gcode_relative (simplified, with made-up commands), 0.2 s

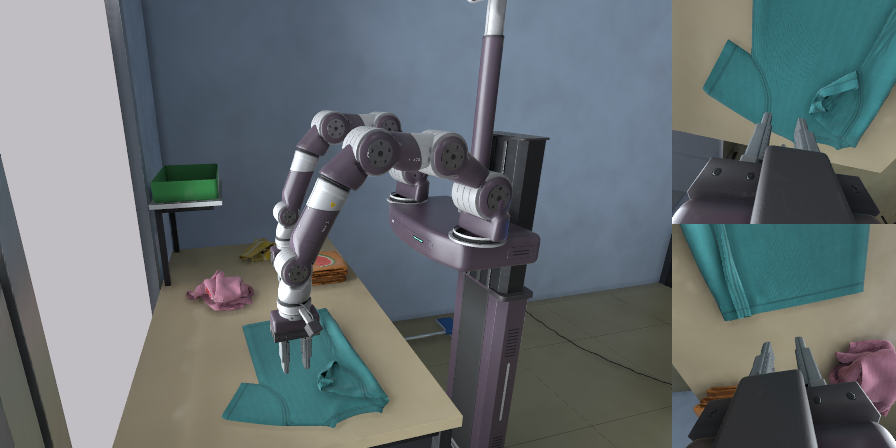R 454 -144 93, 0 0 -100, 100 5 0, 32. L 505 235 93, 1 0 -100, -100 -6 -1, 34. Base. Camera 628 975 639, -26 -92 -30, -96 28 0

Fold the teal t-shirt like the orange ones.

T1 G91 G1 X1.4 Y0.1 Z-0.7 A0.0 B-0.2 C0.0 S32.0
T2 G91 G1 X1.4 Y0.1 Z-0.8 A0.0 B-0.2 C0.0 S34.3
M100 (base) 36.3 0.9 0.0
